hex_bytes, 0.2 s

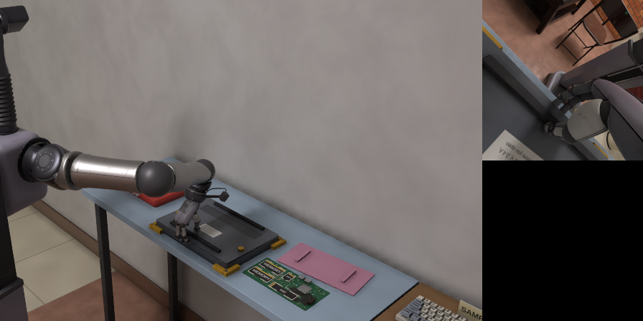R -120 951 1488, 17 97 16, -71 23 -66, 23, tips 12 21 105, 22 55 105, 4 56 105, -8 32 49. Base. Camera 991, 1 43 90, 100 -3 0

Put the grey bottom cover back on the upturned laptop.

7F87F480380E7FE801E847EF79684680C86B82C80886283280080D827800800800
